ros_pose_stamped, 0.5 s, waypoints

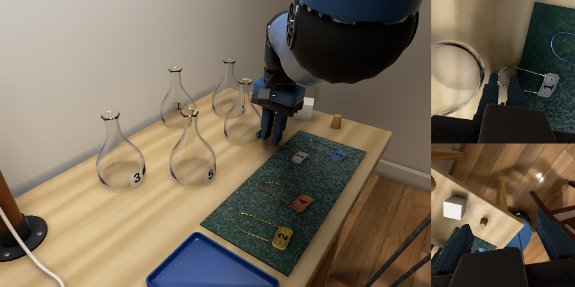R 606 -110 179, 0 0 -100, 0 -100 0, 94. L 466 149 32, 4 3 -100, -73 -68 -5, 17. Camera -108 348 397, 83 -11 -54, -13 -99 -1
right_pose: {position: {x: 0.6055, y: -0.1098, z: 0.1792}, orientation: {x: 1.000, y: 0.000, z: 0.000, w: 0.000}}
right_gripper: {position: 0.0940}
left_pose: {position: {x: 0.4658, y: 0.1493, z: 0.0323}, orientation: {x: -0.918, y: 0.396, z: -0.012, w: 0.023}}
left_gripper: {position: 0.0167}

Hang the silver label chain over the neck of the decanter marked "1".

right_pose: {position: {x: 0.6055, y: -0.1097, z: 0.1791}, orientation: {x: 1.000, y: 0.000, z: 0.000, w: 0.000}}
left_pose: {position: {x: 0.4694, y: 0.1525, z: 0.0098}, orientation: {x: -0.918, y: 0.396, z: -0.013, w: 0.023}}
